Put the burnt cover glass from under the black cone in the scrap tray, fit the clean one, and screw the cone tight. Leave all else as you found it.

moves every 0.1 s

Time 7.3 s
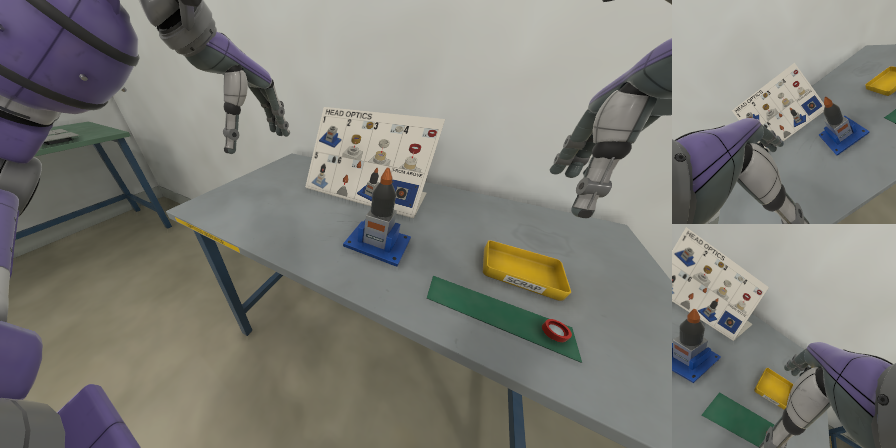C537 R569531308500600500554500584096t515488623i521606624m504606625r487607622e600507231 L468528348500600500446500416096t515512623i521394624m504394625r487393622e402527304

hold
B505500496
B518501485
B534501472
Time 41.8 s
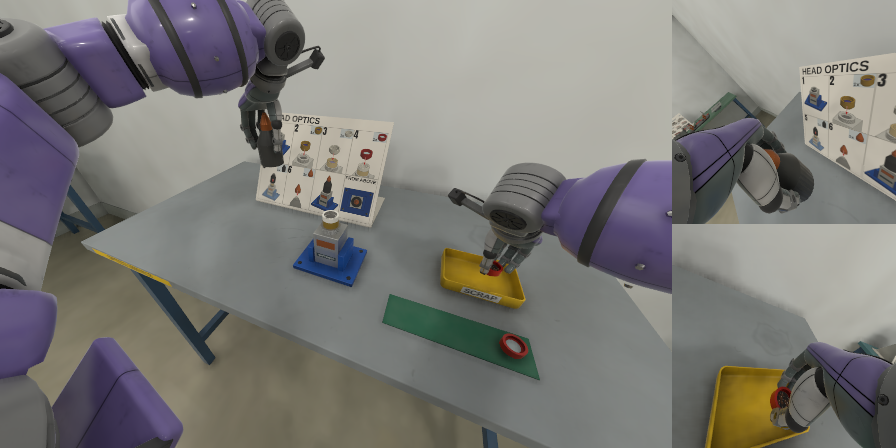C537 R581587330500600500584500554028t515524624i521567625m504568626r488562622e593525249 L463541381500600500570500428046t514484624i521422625m504423625r488430622e424508314

R500500500500500500500
R499503501 Lt502476495
R497510503
R496516504
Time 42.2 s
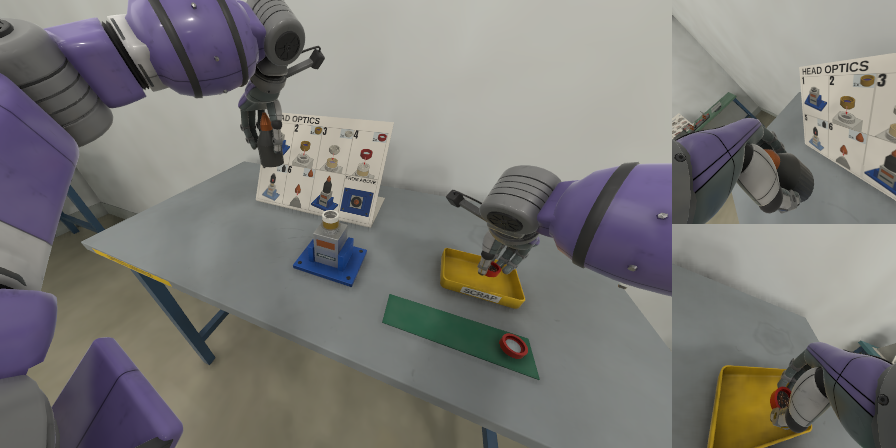C537 R580589330500600500584500554028t515524624i521567625m504568626r488562622e592526250 L463541381500600500570500428046t514484624i521422625m504423625r488430622e424508314

R498520502
R499519501
R500515500
R500509500t500507499i500496499m500497499
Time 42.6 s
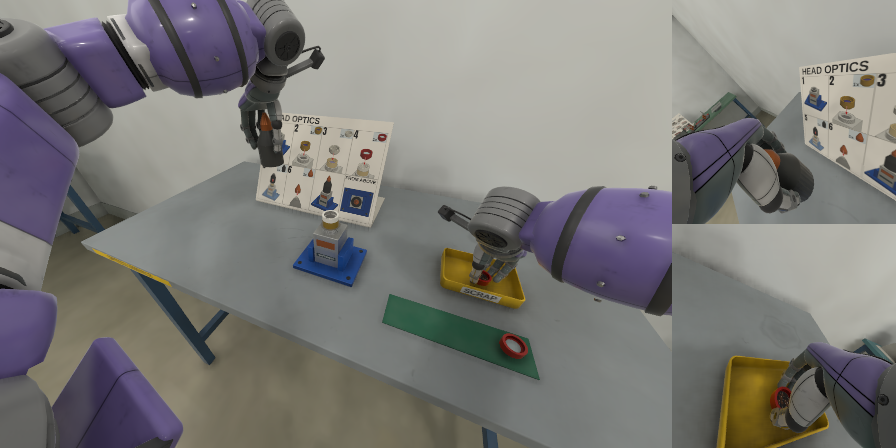C537 R579597331500600500584500554028t515524624i521567625m504568626r488562622e591530251 L463541381500600500570500428046t514484624i521422625m504423625r488430622e424508314

Rt501500500i500499500m500499500
Rt500499500i500501500m500501500r500501500
Rt500499500i500502500m500502500r500502500
Rt500499500i500503500m500503500r500503500
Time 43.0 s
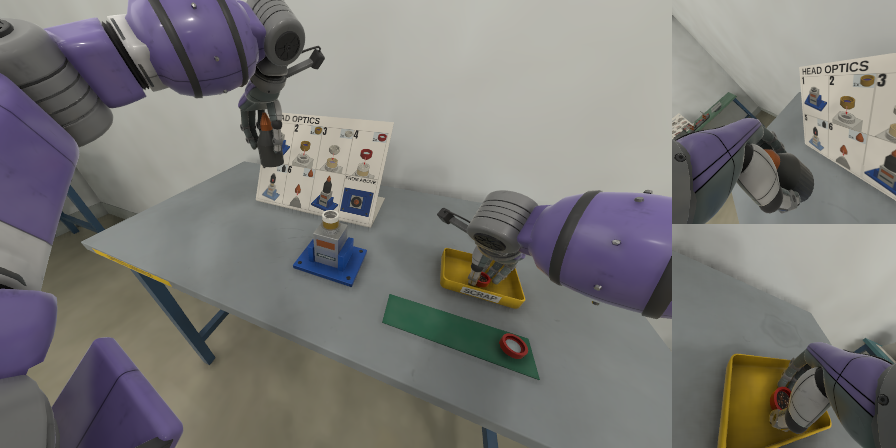C537 R579597331500600500584500554032t515522624i521568625m504570626r488563622e591530251 L463541381500600500570500428046t514484624i521422625m504423625r488430622e424508314

Rt500498500i500503500m500503500r500504500
Rt500493500i500508500m500507500r500512500
Rt500495500r500513500
hold
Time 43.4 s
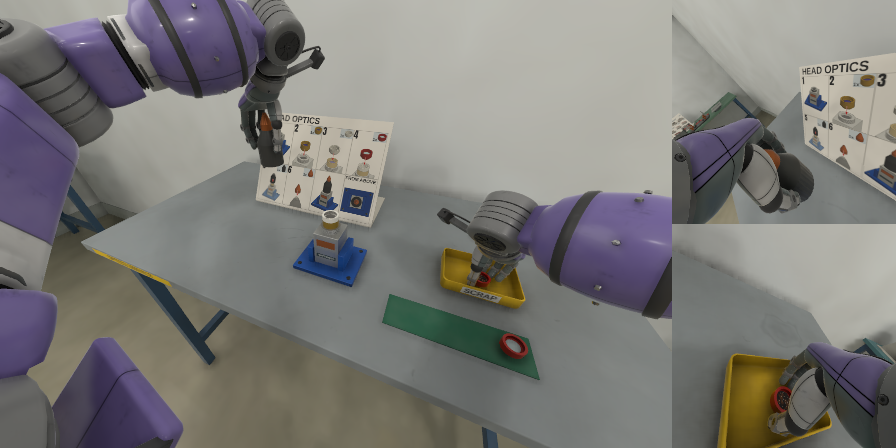C537 R579597331500600500584500554045t515517624i521577625m504577626r488577622e591530251 L463541381500600500570500428046t514484624i521422625m504423625r488430622e424508314

Lt503476495
hold
hold
hold
hold
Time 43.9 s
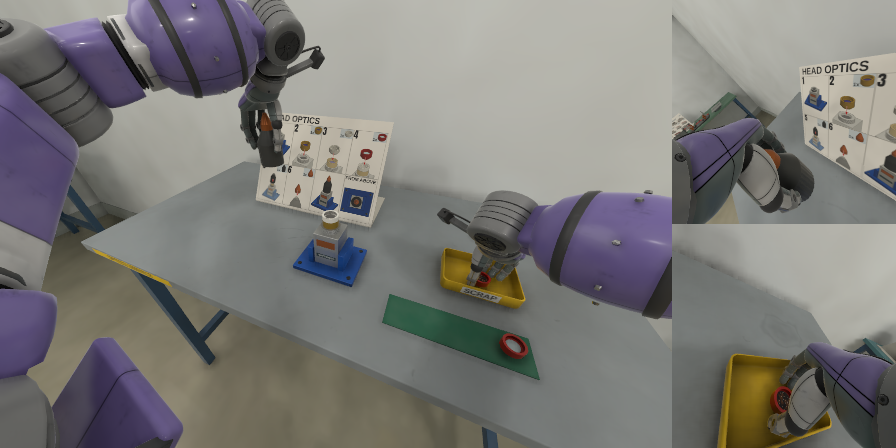C537 R579597331500600500584500554046t515516624i521577625m504577626r488578622e591530251 L463541381500600500570500428046t515484624i521422625m504423625r488430622e424508314

R500491499
R500480499
R500468496
R499463489t500498500i500502500m500502499r500502500
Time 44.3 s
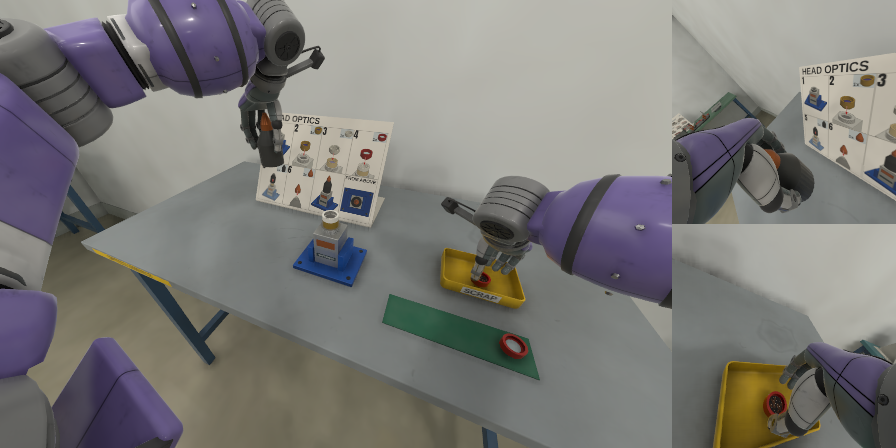C537 R579590330500600500584500554046t515516624i521577625m504577626r488578622e592526250 L463541381500600500570500428046t515484624i521422625m504423625r488430622e424508314

R496474474t500497500i500503500m500503499r500503500e512479483 Le500500500
R494489460
R494502452
R494508451
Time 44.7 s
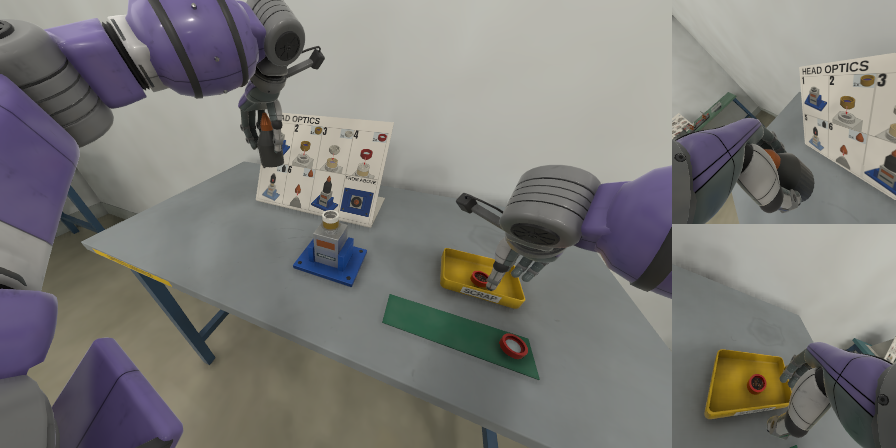C537 R577584313500600501584499554051t515514624i521580625m504580625r488581622e601520238 L463541381500600500570500428046t515484624i521422625m504423625r488430622e424508314

R494511453
R494510457
R496508468
R497505478
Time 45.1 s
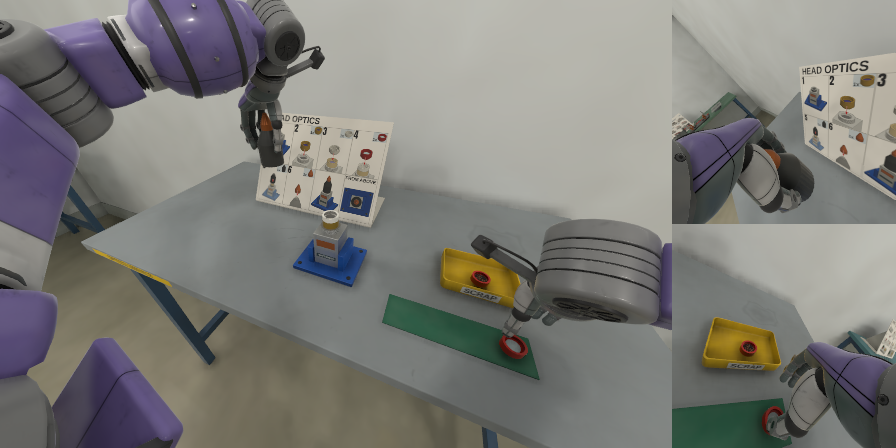C537 R575587298500600501584499554052t515514624i521580625m504580625r488581622e605521231 L463541381500600500570500428046t515484624i521422625m504423625r488430622e424508314

R498503490
R500501497
Lt501475494
hold
hold
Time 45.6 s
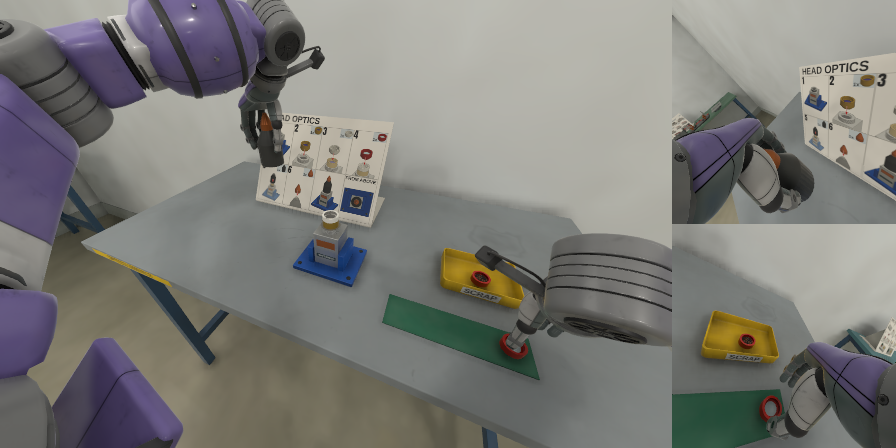C537 R574588295500600500584500554052t515514624i521580625m504580625r488581622e605522230 L463541381500600500570500428046t515484624i521422625m504423625r488430622e424508314

R500507500
R500514499
R500518499
R500518499
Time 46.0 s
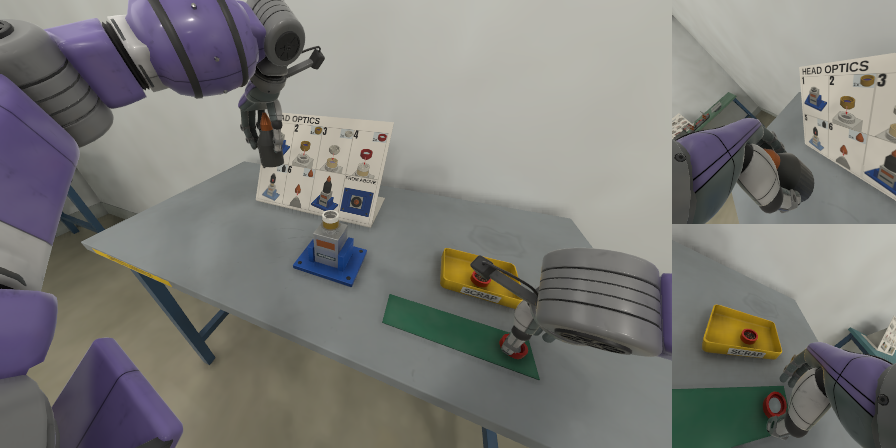C537 R574593295500600500584500554052t515514624i521580625m504580625r488581622e606524230 L463541381500600500570500428046t515484624i521422625m504423625r488430622e424508314

R500515499
R500512499
R500507500
hold
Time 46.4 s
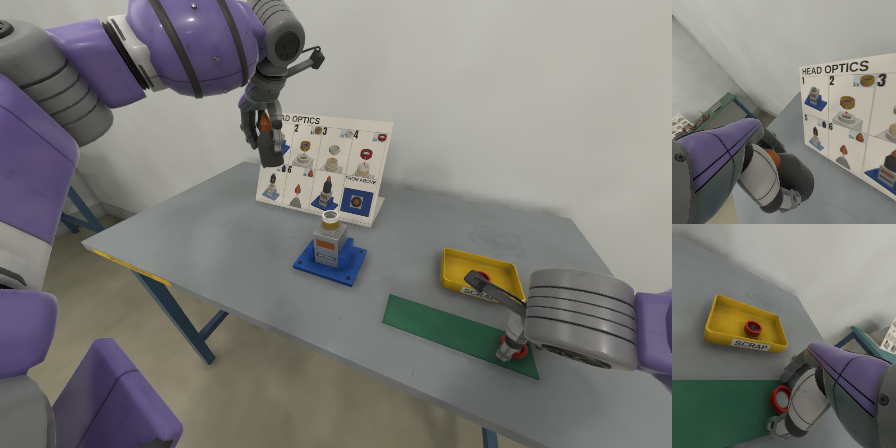C537 R574598295500600500584500554052t515514624i521580625m504580625r488581622e605527231 L463541381500600500570500428046t515484624i521422625m504423625r488430622e424508314

hold
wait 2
Rt500507500i500494500m500495500r500494500
Rt500512500i500489500m500489500r500489500
Rt500512500i500488500m500489500r500488500
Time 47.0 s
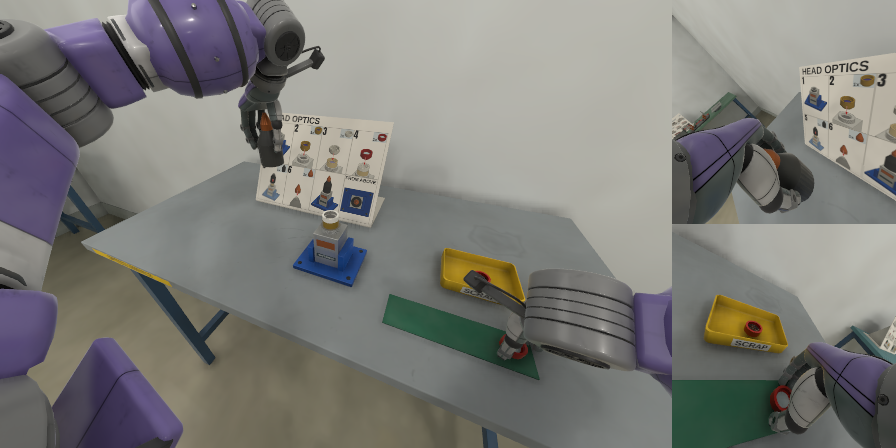C537 R574598295500600500584500554036t515522625i521572626m504573625r488573622e605527231 L463541381500600500570500428046t515484624i521422625m504423625r488430622e424508314

Rt500510500i500494500m500490500r500494500
Rt501500500i500495500m500499500r500494500
Rt501504499i499497499
Rt501510497i499495498m500499499
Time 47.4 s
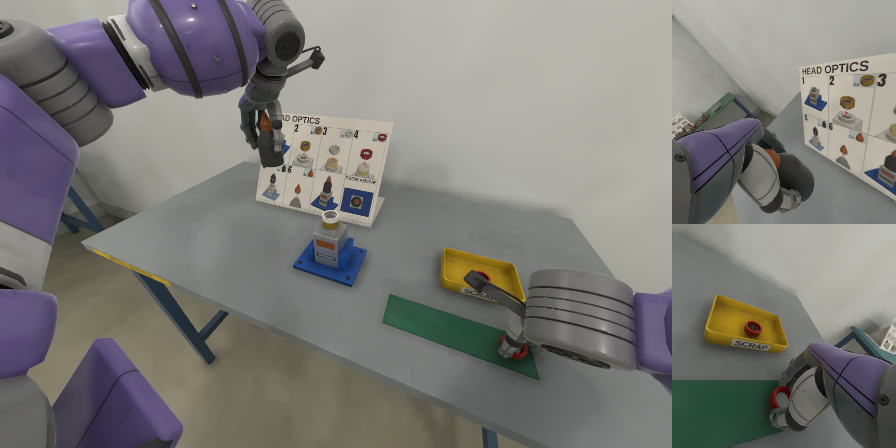C537 R574598295500600500584500554030t515524625i521568626m504570625r488565622e606527231 L463541381500600500570500428046t515484624i521422625m504423625r488430622e424508314

Rt501515496i499493498m500497499
Rt501513497
Rt500512497i500490498m500495499r500498500 Lt500476495
hold
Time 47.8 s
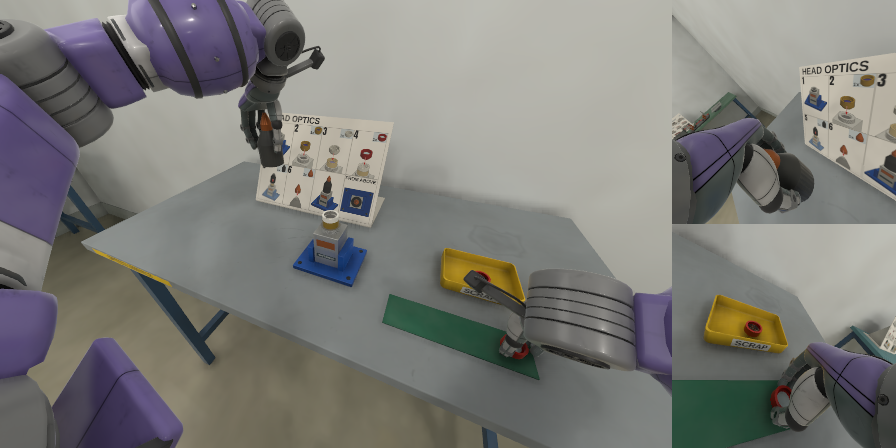C537 R574598295500600500584500554028t515526624i521568625m504570625r488564622e606527231 L463541381500600500570500428046t514484624i521422625m504423625r488430622e424508314

hold
R500490500500497500500t501513497
R500477500500495500500e502484492 Le500500500
R497463502500492500500e501475490
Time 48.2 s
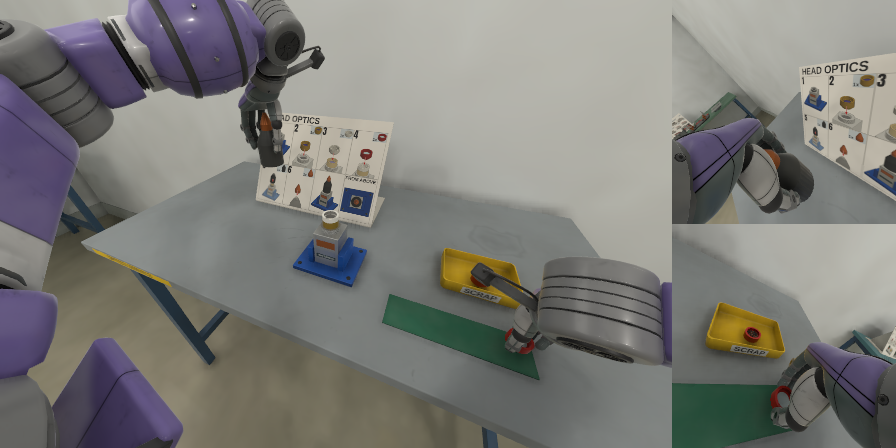C537 R574591295500600500581500558028t514526624i521568625m504570625r488563622e606524230 L463541381500600500570500428046t514484624i521423625m504423625r488430622e424508314

R492455505500490500500
R482455512500488500500
R472460519500486500500
R464471525499485500500
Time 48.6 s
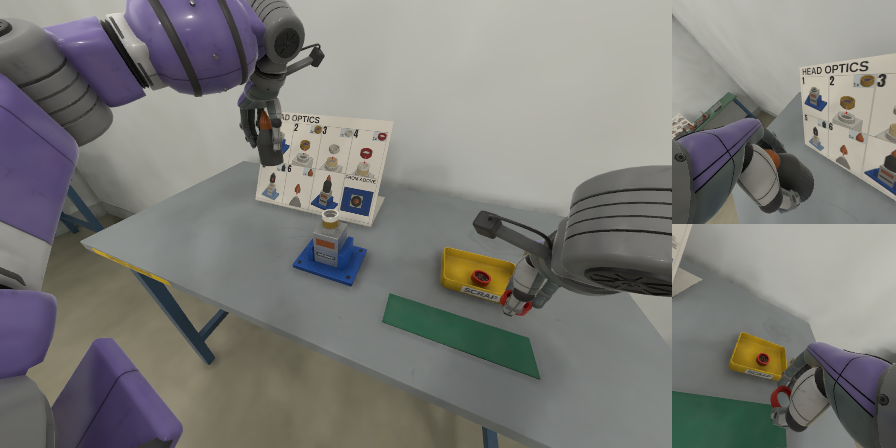C537 R565573301500600500569500573028t514526624i521568625m504570625r488563622e603514230 L463541381500600500570500428046t514484624i521423625m504423625r488430622e424508314

R459480528499484500500 Lt502477495i499515497
R457486530500483500500
R455487531501481501500e477494528
R456487529501481501500e477494525 Lt502476495i500516497
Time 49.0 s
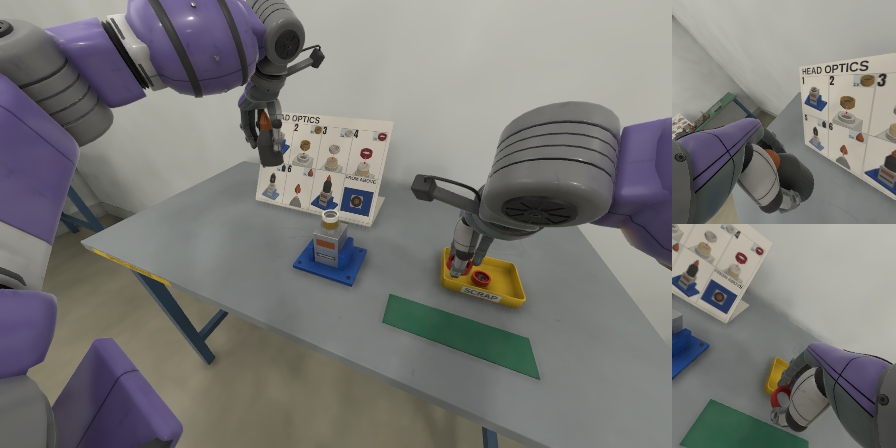C537 R547567315500600499548501588028t514526624i521568625m504570625r488563622e594511242 L463541381500600500570500428046t514484624i520422625m504423625r488430622e424508314

R456487530501481500500e475495525
R456488530500482500500
R456487530500482501500
R456487530501482501500
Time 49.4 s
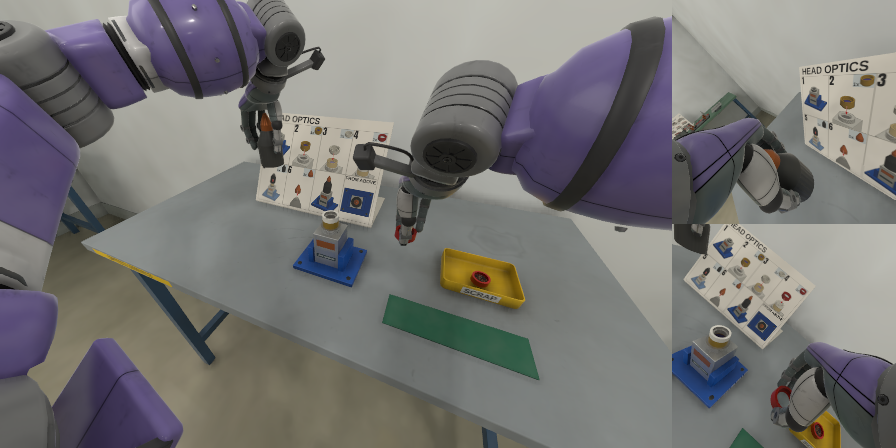C537 R528561328500600499522501598028t514526624i521568625m504570625r488563622e582509254 L463542381500600500570500428046t514484624i521423625m504423625r488430622e424508314

R457489530501483500500
R457491530501484500500
R455494531501485500500
R458499530501488501500
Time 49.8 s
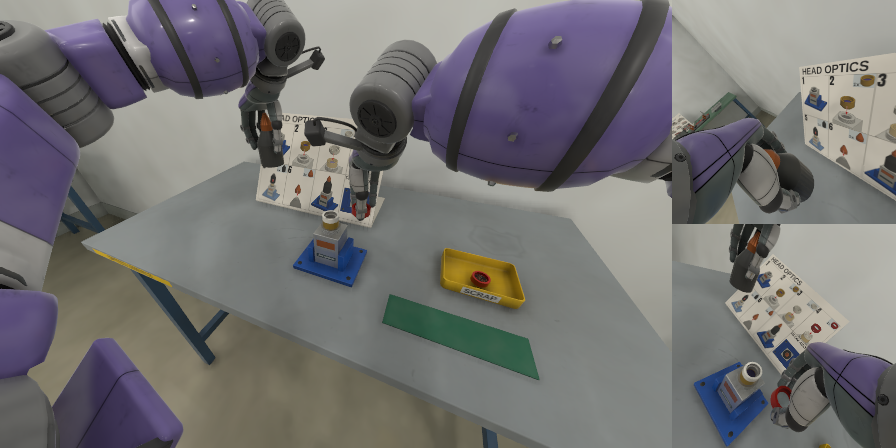C537 R509558341500600499499501600028t514526624i521568625m504570625r488563622e567511264 L463541381500600500570500428046t514484624i521423625m504423625r488430622e424508314

R459502528501489501500
R469504521501491500500
R480504514501494500500
R491502507501497500500
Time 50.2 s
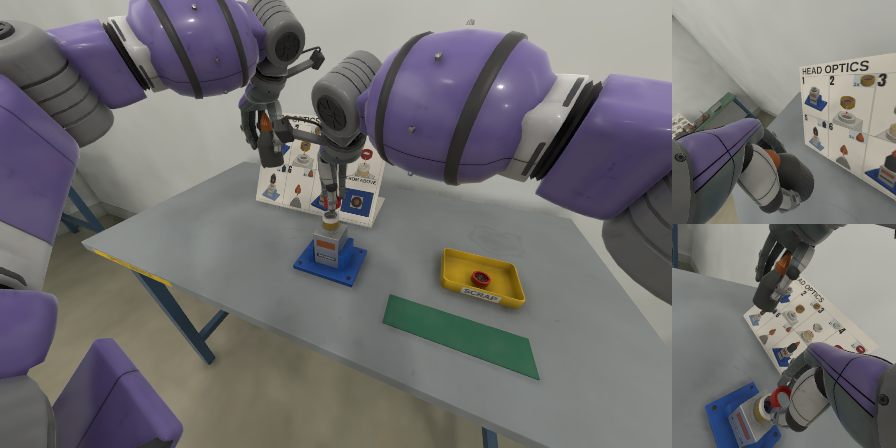C537 R497559349500600499487501599028t514526624i521568625m504570625r488563622e553516270 L463542381500600500570500428046t514484624i521423625m504423625r488430622e424508314

Lt503476495
hold
hold
hold
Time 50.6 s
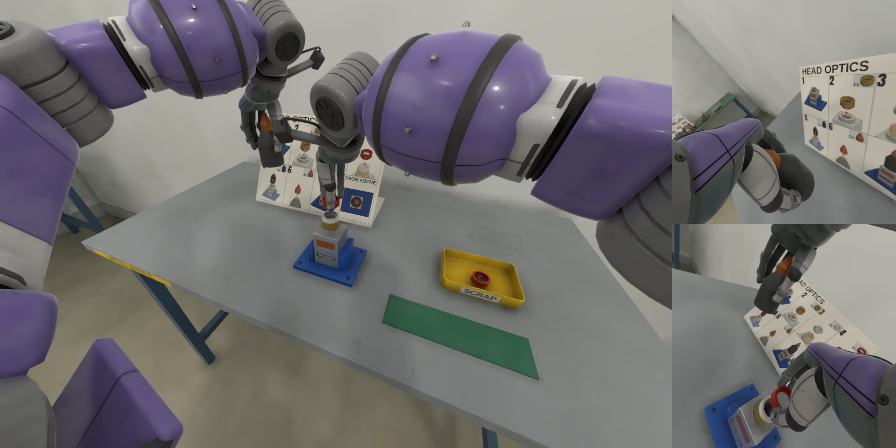C537 R497559349500600500487500599028t514526624i521568625m504570625r488563622e552516270 L463541381500600500570500428046t515484624i521423625m504423625r488430622e424508314

R500506499
R499512497
R499512497
R500509499i499492498m501494498
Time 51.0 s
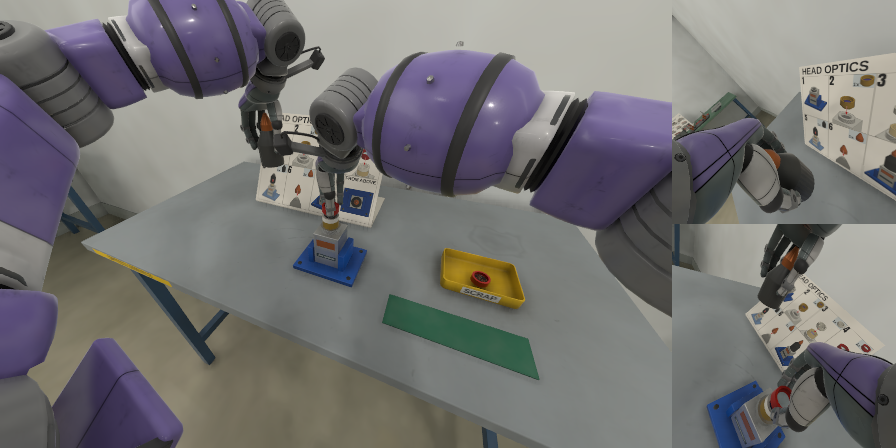C537 R497563349500600500487500599028t514526624i521568625m504570625r488563622e553517270 L463542381500600500570500428046t515484624i521423625m504423625r488430622e424508314

R500508500
R500508500
hold
hold
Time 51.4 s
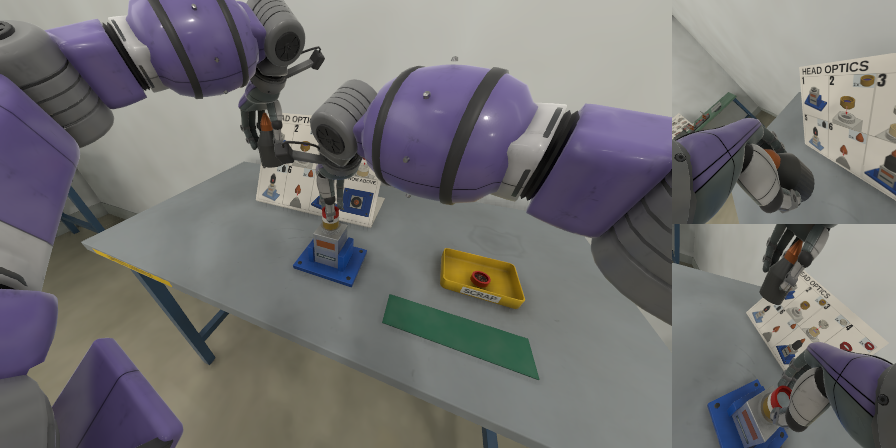C537 R497566349500600500487500599029t514525624i521568626m504570625r488563622e553519270 L463541381500600500570500428046t515484624i521423625m504423625r488430622e424508314

hold
Rt501510498i500494499m500496499
Rt500503500i500498500m500499500
Rt500499500i500501500m500501500r500501500
Rt500499500i500501500m500501500r500502500
Rt500499500i500502500m500502500r500503500
Rt500498500i500502500m500503500r500503500
Rt500494500i500506500m500506500r500507500
Rt500490500i500510500m500509500r500513500
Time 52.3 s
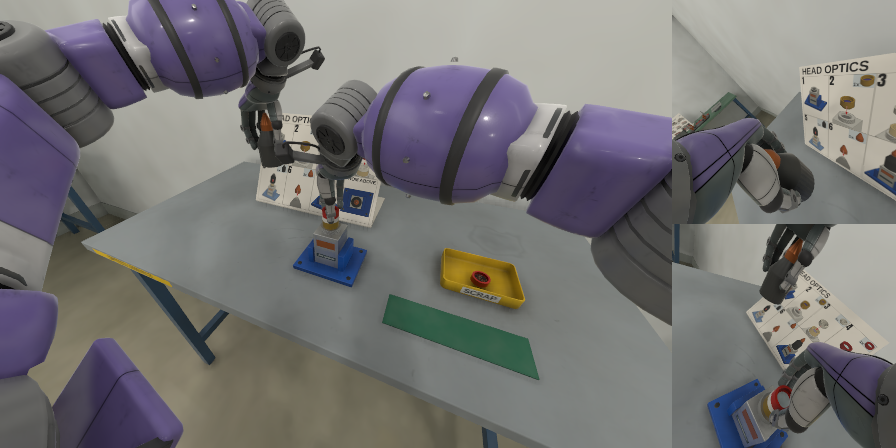C537 R497566349500600500487500599037t514521624i521572626m504574625r488568622e553519270 L463542381500600500570500428046t515484624i521423625m504423625r488430622e424508314

Rt501492500m500506500r500513500
hold
hold
hold
hold
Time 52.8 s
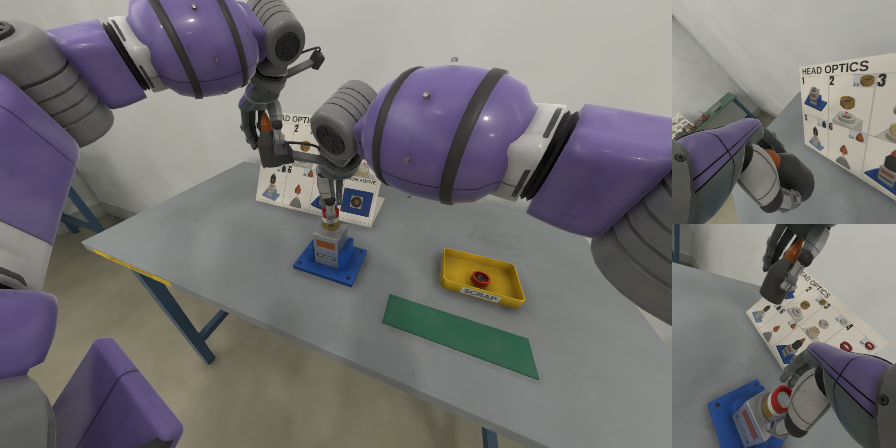C537 R497566349500600500487500599052t515513624i521580626m504580625r487581622e553519270 L463541381500600500570500428046t515484624i521423625m504423625r488430622e424508314

hold
R500491499
R501481499
R507471497
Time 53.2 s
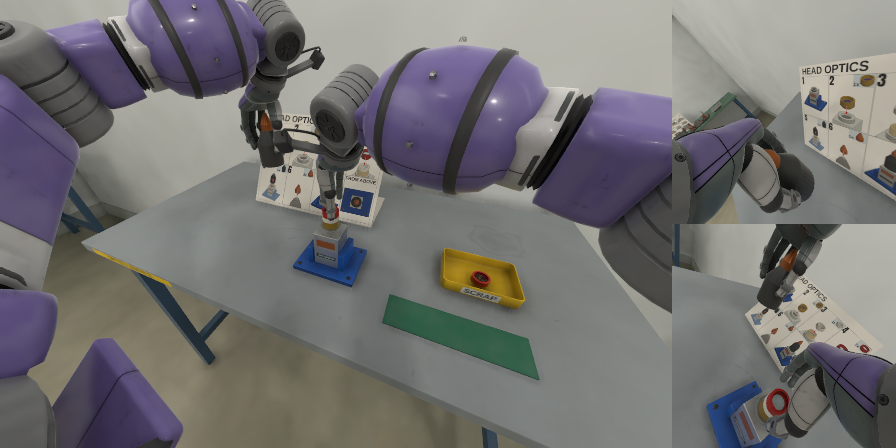C537 R497561348500600500487500599052t515513624i521580626m504580625r487581622e553517270 L463542381500600500570500428046t515484624i521423625m504423625r488430622e424508314

R516467494t500498500i500502500m500502500r500502500 L501499498
R530477489t500493500i500507500m500508500r500507500 L508499492
R542491484t500487500i500513500m500513500r500513500 L516500485
R547499482t500484500i500516500m500516500r500516500 L527501477500499500500
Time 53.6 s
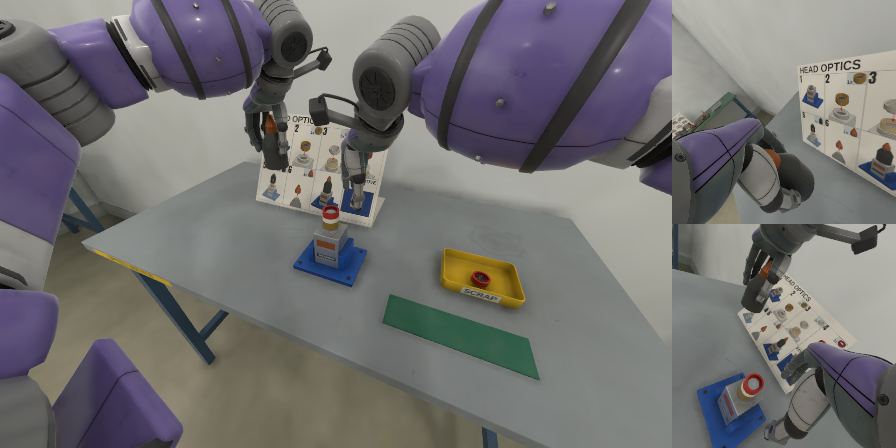C537 R511553343500600500487500599072t515504625i521591626m504590626r487591622e564512265 L467542377500600500570500429046t515484624i521423625m504423625r488430622e425508314

R548501482t500483499i500514500m500517500r500516500 L535501470e513492502
R547502482t500487498i500511498m500513499 L539501465500498500500e517489502
R547502482i500507498r500508499 L539501464499497500500e522490504
R547502482m500503500 L540502464499496500500e526491505
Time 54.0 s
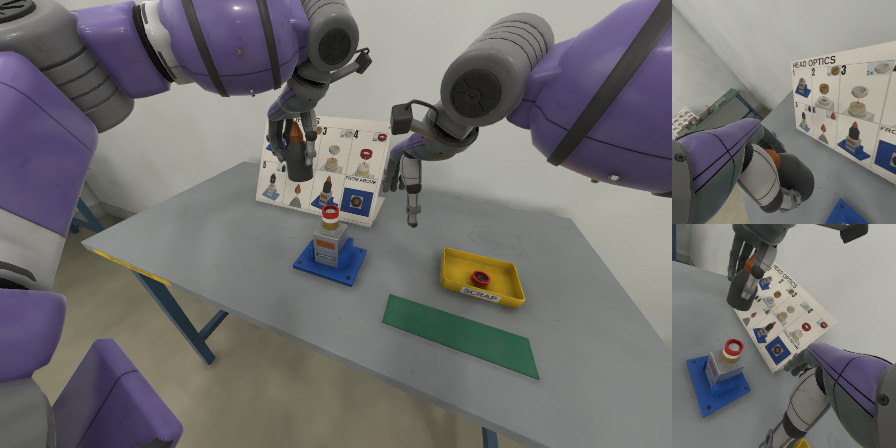C537 R532553335500600501487499599096t515489623i521605624m504606625r487606622e582513255 L484543362500600500573500431046t515484624i521423625m504424625r488430622e432504315

R547502482 L540504464499494500500e530490504
R545502483 L535508469499492500500e530490503
R540501485 L527513476499491500500e527492502
R531501489 L516518485500488500500e521497502
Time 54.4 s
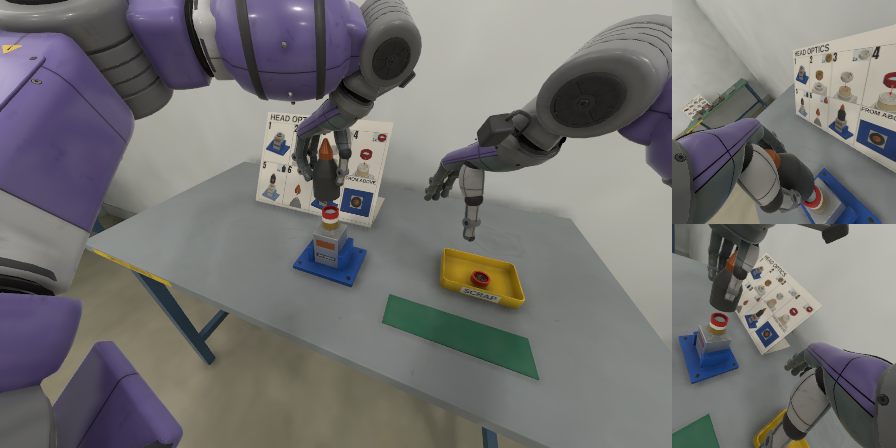C537 R550554328500600500487500599096t515488623i521606624m504607625r487607621e595516244 L497547350500600500580500441046t515484624i521423625m504424625r488430622e444500317

R520501492 L506518494500487500500e515502503
R509500497 L501510499499492500500e507502502
L500502500499497500500
hold
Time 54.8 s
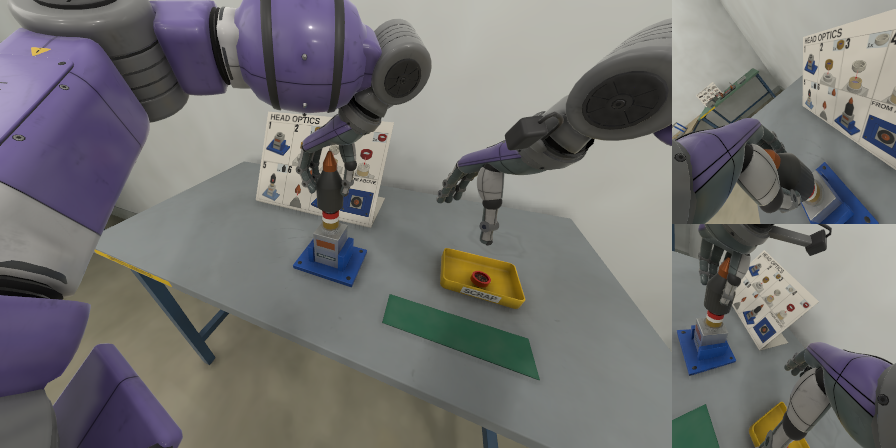C537 R553554327500600500487500599096t515488623i521606624m504607625r487607621e598517240 L498551349499600500586500449046t515484624i521423625m504424625r488430622e448501317

L500499500
hold
hold
R500500499
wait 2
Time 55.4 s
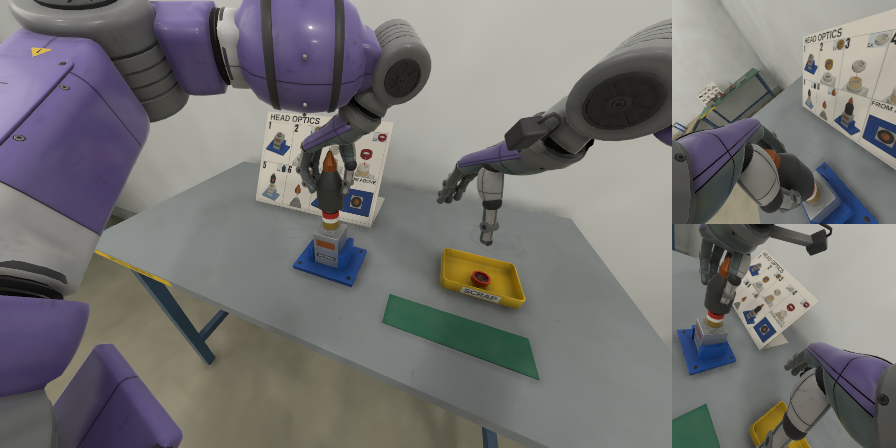C537 R553554327500600500487500599096t515488623i521606624m504607625r487607621e598517240 L498551349500600500586500449046t515484624i521423625m504424625r488430622e448501317

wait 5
Lt501476494i499516497m501508498
hold
hold
Lt501474494i499517497
hold
hold
L501507500
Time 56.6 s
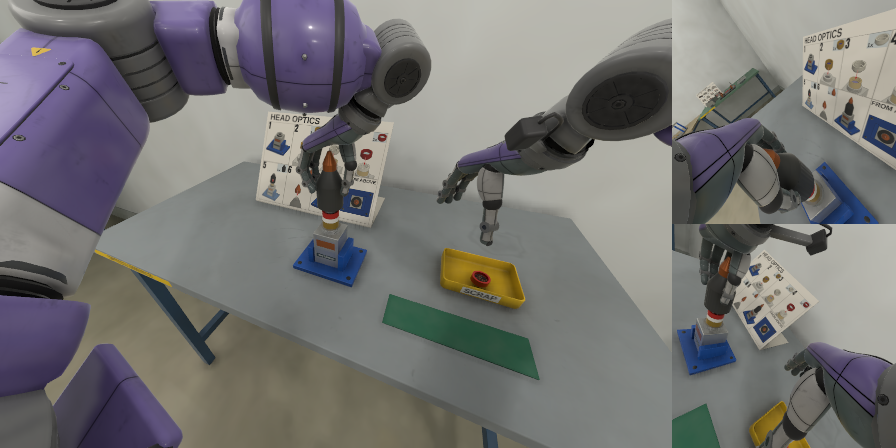C537 R553554327500600500487500599096t515488623i521606624m504607625r487607621e598517240 L498551349500600500586500449046t515484624i521422625m505423625r488430622e448501317

L501516500
L500521500
L500522500
L500518500
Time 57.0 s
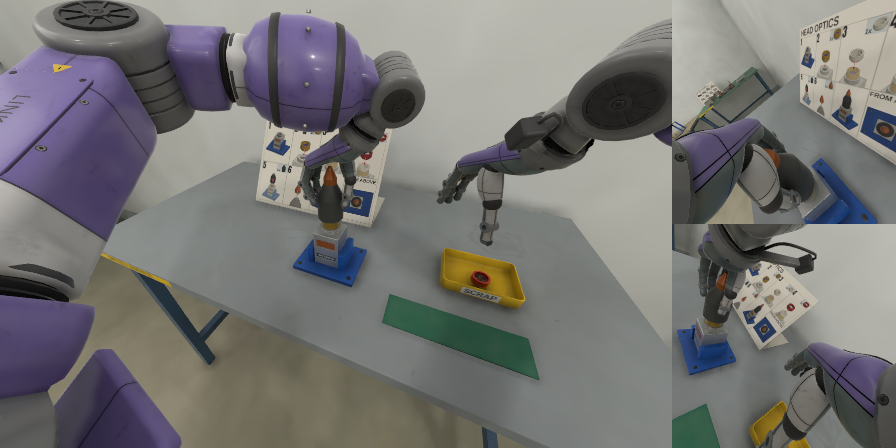C537 R553554326500600500487500599096t515488623i521606624m504607625r487607621e598517240 L498560349500600500586500449046t515484624i521422625m505423625r488430622e448505319

L500514499
L500510500
L500507500
L500503500
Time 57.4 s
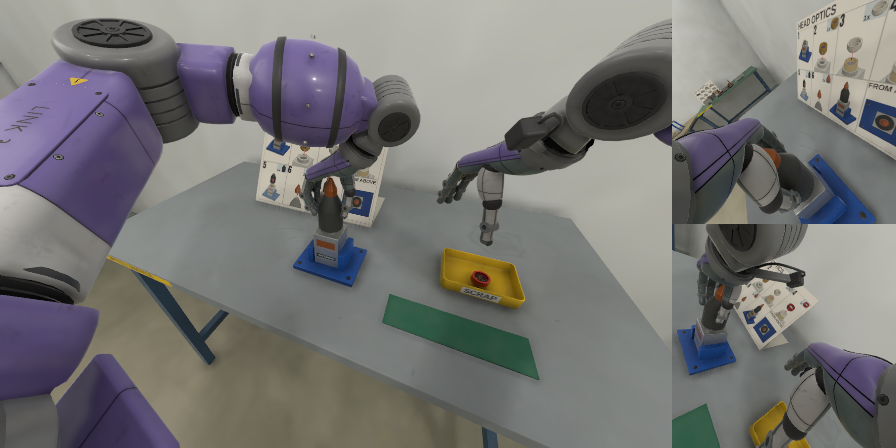C537 R553554327500600500487500599096t515488623i521606624m504607625r487607621e598517240 L498565349499600500586500449046t514484624i521422625m504423625r488430622e448507320

Lt503475495i499516497
hold
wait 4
L501501500500523499500e484498497
L500501500500546499500
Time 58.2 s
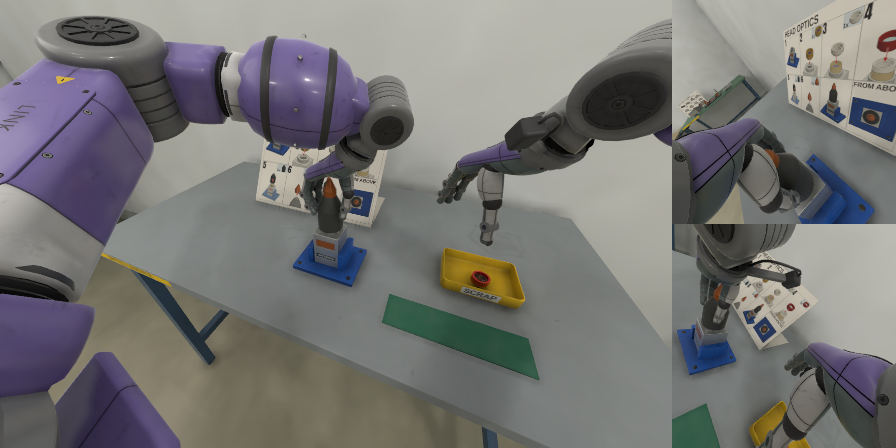C537 R553554327500600500487500599096t515488623i521606624m504607625r487607621e598517240 L498565349500600500572500431046t514483624i520422625m504423625r488430622e445507320

L500501500500556500500
R500500501 L501501500500556500500e450519492
L501501501500557499500e448531490
L500501501500557499500
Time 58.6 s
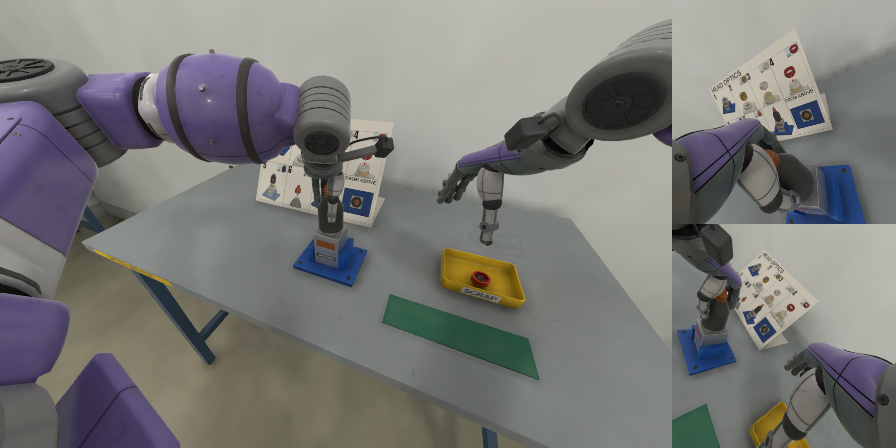C537 R553554327500600500487500599096t515488623i521606624m504607625r487607621e598517240 L498565349500600500497500400046t514484624i520423625m504423625r488430622e425514316

L500501500500555500500t503474494i500517497m501509498
L501501500500555500500
L501501501499553499500e475514486
L500501501499551499500
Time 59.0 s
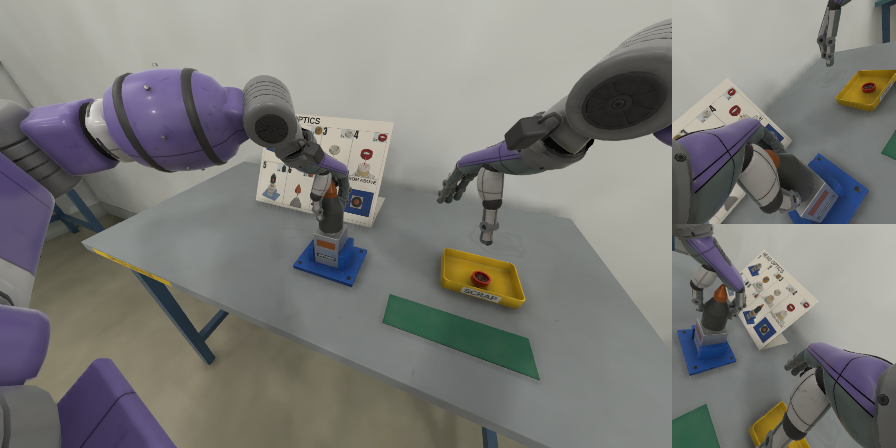C537 R553554327500600500487500599096t515488623i521606624m504607625r487607621e598517240 L498565349499600500427499431046t515484624i520423625m504424625r488430622e410523310

L500501501500549499500
L501501501500550500500
L501501501500550500500
L501501500500551500500
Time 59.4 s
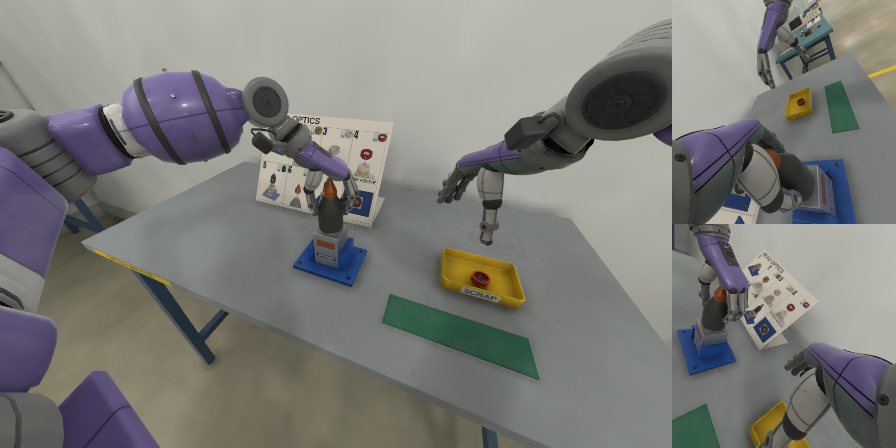C537 R553554327500600500487500599096t515488623i521606624m504607625r487607621e598517240 L498565349500600500400500498046t516484624i520423625m505424625r488430622e411525312

L501501500500553500500
L501501500499555500500
L501501500499557501500t500475494i499515497m500507498e550498522
L501501500500557501500
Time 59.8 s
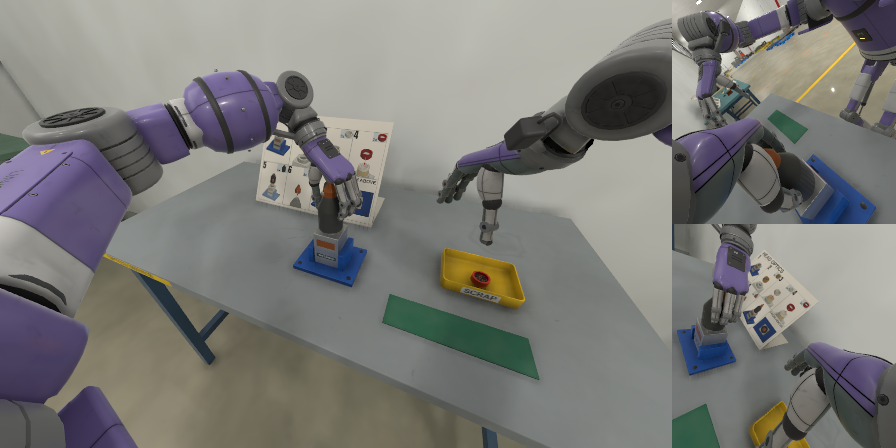C537 R553554327500600500487500599096t515488623i521606624m504607625r487607621e598517240 L498565349501600500430500571046t517484624i520422625m504424625r488430622e428526320

Re500500500 L500501500500556501500e555494515
L500501500500556501500t498476495i500517497
Re500501500 L501501499500554502500e550485505
L501501499500547502500t498475494m501509498e543471499
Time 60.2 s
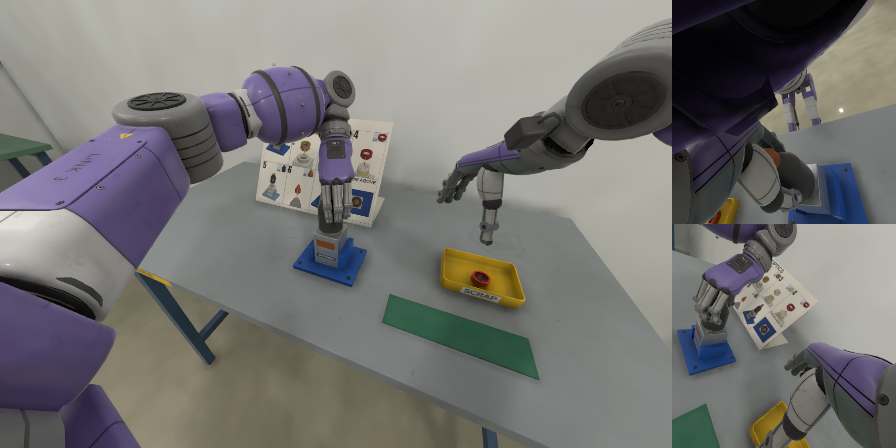C537 R553554327500600500487500599096t515488623i521606624m504607625r487607621e598517240 L498565349501600500502500600046t517483624i521422625m504424625r488430622e449522324

L500500500501539502500e534465494
L500501500501532502500t498483497i499512498m501506499e526472492
L500500500t500496500i500503500m500502500
Lt501501500i500499500m500499500r500499500
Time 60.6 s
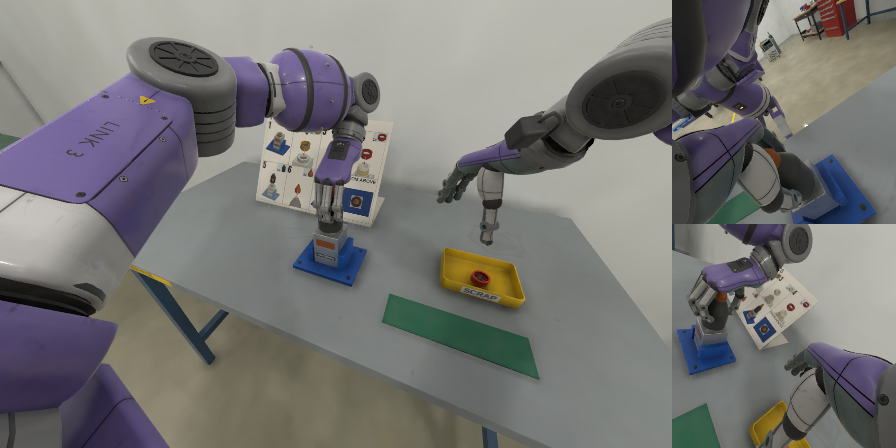C537 R553554327500600500487500599096t515488623i521606624m504607625r487607621e598517240 L498565349501600500537500593048t517484624i521421625m504423625r488430622e459512322

L500500501500499501500t500501500i500499500r500498500
L500500500500491501500t500502500i500498500m500498500r500497500
L500500500500471501500t500502500i500498500m500498500r500497500
L499500500501454500500t500507500i500494500m500494500r500491500
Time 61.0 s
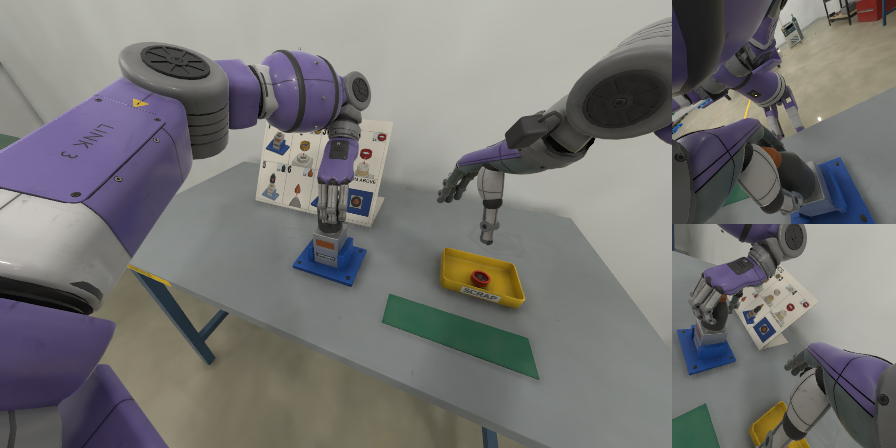C537 R553554327500600500487500599096t515488623i521606624m504607625r487607621e598517240 L498565349500600500510500600053t517487624i521418625m504420625r488426622e456512322

L498500501500447500500t499508500i500492500m500493500r500486500e456506499
L499499500500445500500t499506500i500495500e446511495
L499499500500445500500t499502500i500499500e444515493
L499499500500444499500i500502500
